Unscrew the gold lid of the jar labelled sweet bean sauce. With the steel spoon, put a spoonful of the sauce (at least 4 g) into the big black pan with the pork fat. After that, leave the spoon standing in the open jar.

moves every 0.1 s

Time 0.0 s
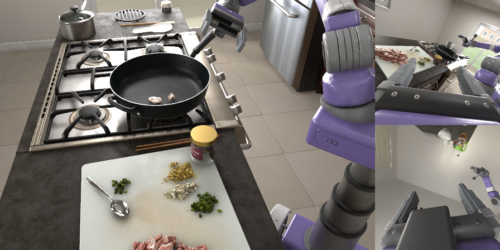C540 R523589443487507401590542491094e601564516 L593600316424507565561473574094e672550326

hold
R499502498502500500500 L495502502
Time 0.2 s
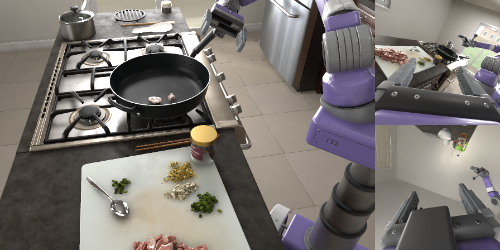C540 R523589443487507401590542491094e601564516 L593601316424507565561473574094e672550326

R498506496506500499500 L486505505499499500500
R497513492511500498500 L472511511498498500500
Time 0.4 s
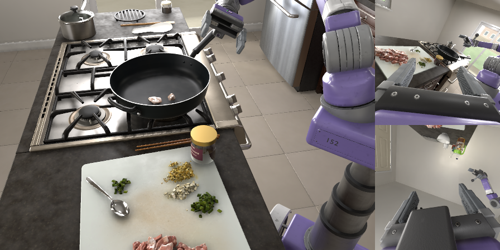C540 R523591442487513402591542494094e600562515 L589602318424508564560474575094e670550326

R495519488516500498500 L458517517497497499500
R493523485520500498500 L450520522496496499500
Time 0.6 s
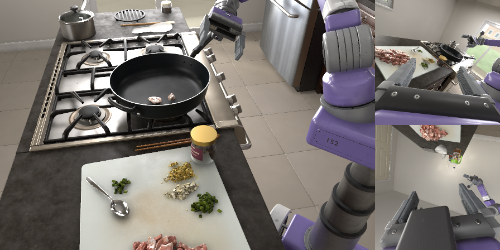C540 R521596439488527404591541500094e598556512 L579606322422510562559476577094e666551326

R493525484522500497500 L447522526496496499500
R494526484523500497500 L448523530496496499500
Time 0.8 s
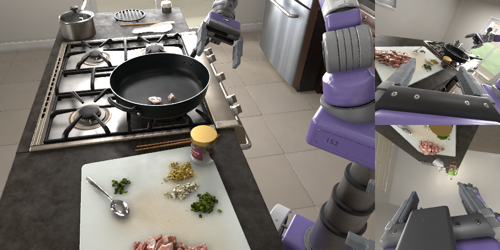C540 R520602435489543410592538506094e594549507 L567611329421512560556478580094e660553326

R494526485523500497500 L450523534496496499500
R493525485523500497500 L453523537496495499500
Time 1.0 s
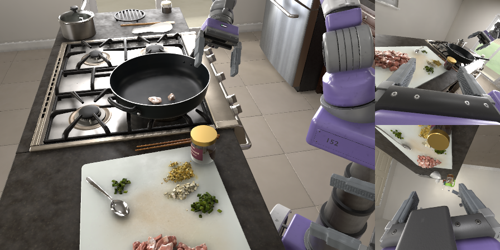C540 R518607432490558419593534513094e590541499 L556616337419514557554480582094e654555326

R493524485523500498500 L456524539495495499500
R494524486522500498500 L459524543495495499500
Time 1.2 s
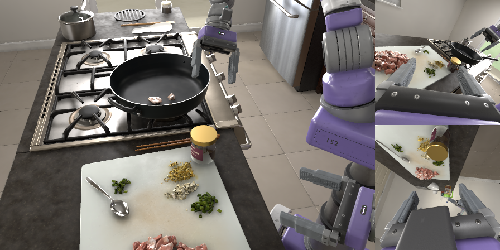C540 R517613428491572431594530519094e585534489 L546622346417517553551483584094e648558327

R494524487522500497500 L463524546495495499500e471511508
R493523487523500497500 L467525549495495499500e470513509
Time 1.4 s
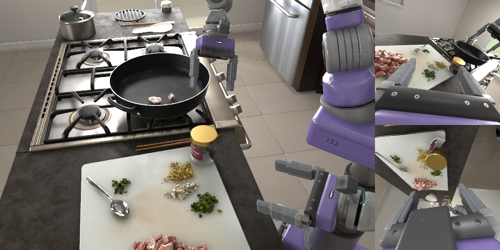C540 R516618426493583444594523523094e580528478 L539627356415519550548485587094e641560329

R493523487523501498500 L471526551495495499500e470514510
R494523487523500498500 L477526552495495499500e469513514
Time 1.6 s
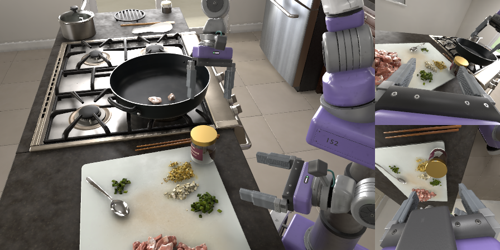C540 R514623423495591460595517527094e576524464 L532633368414521546544488589094e634564331

R494522487523500497500 L482526554495495499500e465510522
R493521488522500497500e485501426 L488526557495494499500
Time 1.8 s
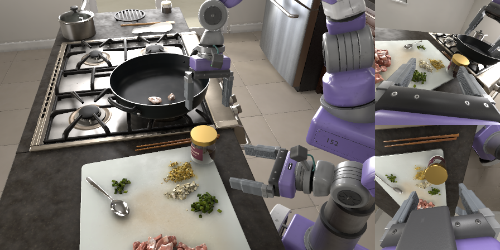C540 R513628420497597477595510529094e572523449 L529639380412523542541491591094e627567335

R494520489521500498500e489507428 L494526557495494499500
R496516491517500498500 L500527553494494498500
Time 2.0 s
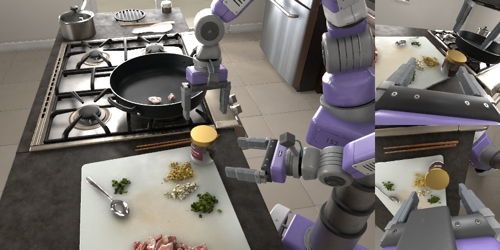C540 R511633417499600492595503530094e569524433 L528645393411526537537494593094e618568343

R498510493511500499500 L505526550494494498500
R498505497506500500500 L507521541496495499500
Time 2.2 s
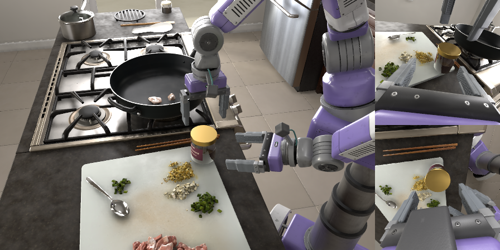C540 R511634416500600499595501530094e568526424 L530650404410529532533498594094e611569353

L507515528497497500500
L504508515
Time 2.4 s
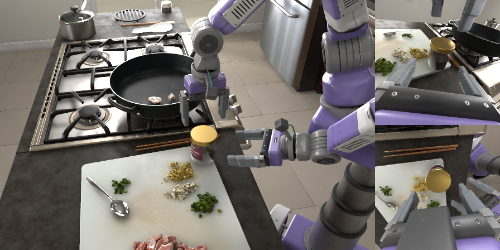C540 R511635416500600500595500530094e568527422 L531653408409529530532500595094e607571358

R501500499
L500500501500500499500
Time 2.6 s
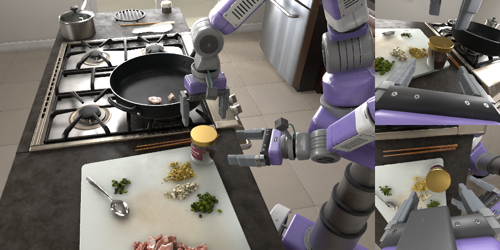C540 R511635416500600500595500530094e568527422 L531653409409529530531500595094e606572360

R500500500
L500500500500500500500
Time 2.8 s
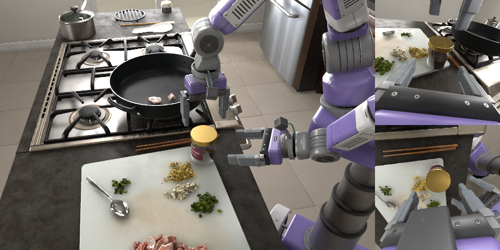C540 R511635416500600500595501530094e568527422 L531653409409530530531500595094e606571360

hold
R500501500 L499501500
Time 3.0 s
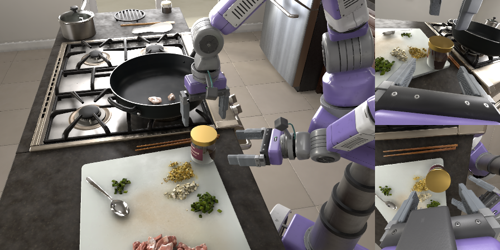C540 R511635416500600500595501530094e568527422 L531653409409529530531500595094e606572360

R500504500 L494502502
R500508500 L486504505
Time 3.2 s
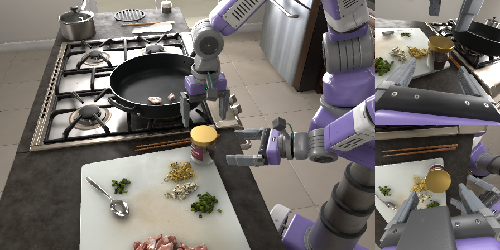C540 R511636416499600500595501530094e567527422 L529654410409529530531500595094e606572360

R499514500 L475507508
R499519500 L467510510
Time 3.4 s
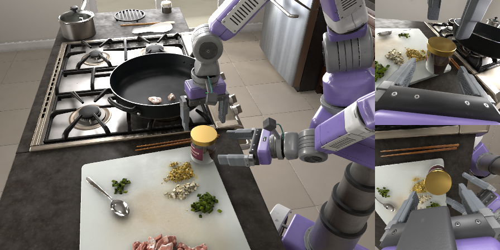C540 R511639416500600500595501530094e566528421 L523656412409529530531500595094e604575362

R500520501 L465511512
R500519501 L467511511
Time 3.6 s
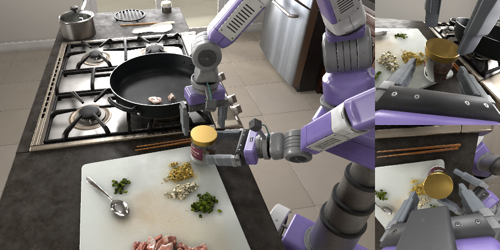C540 R511644416500600500595500530094e563530419 L515658415409529530531500595094e601579366

R501516500 L473509509
R500513500 L479506507
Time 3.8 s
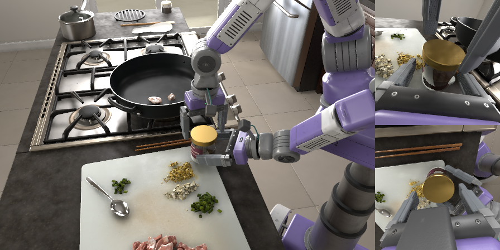C540 R511647416500600500595500530094e561532418 L509660416409529530531500595094e599583369

R500509500 L486504505
R500505500500500500460 L492503502500500500460
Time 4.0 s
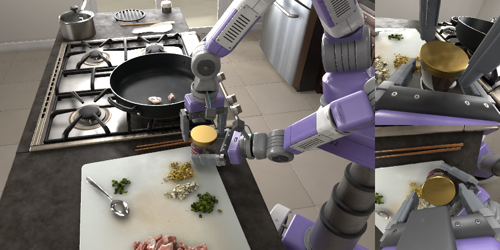C540 R511649416500600500595500530094e560533418 L507661417409529530531500595094e598586371

R500502499500500499460 L497501501500500500460
R500500499500500500460 L499500500500500500460
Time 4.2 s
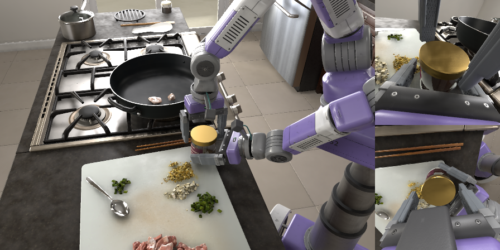C540 R511649416500600500595500530094e559534417 L506661418409529530531500595083e598586372

L500500500500500500460
R500500501500500500500 L500500499500499500460
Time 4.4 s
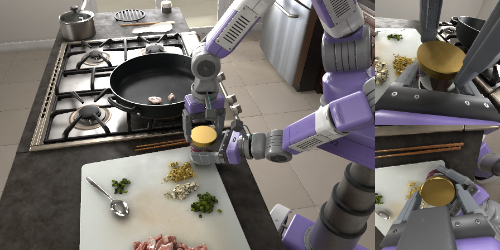C540 R511649416500600500595500530077e560534417 L506661418409529530531500595075e598586372

R500500500500500500460 L500500499500500500490
R500500500500500500490 L500500499500500500490
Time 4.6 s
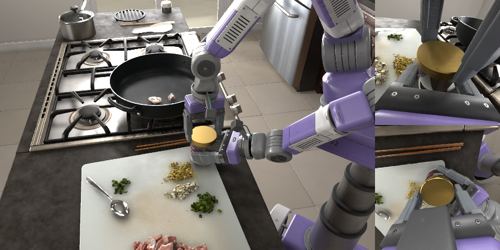C540 R511649416500600500595500530077e560534417 L506661418409529530531500595075e598586372

R500500500500500500490 L500500499500500500490
R500500501500498500490 L500500500500500500500
R500500501500488500500
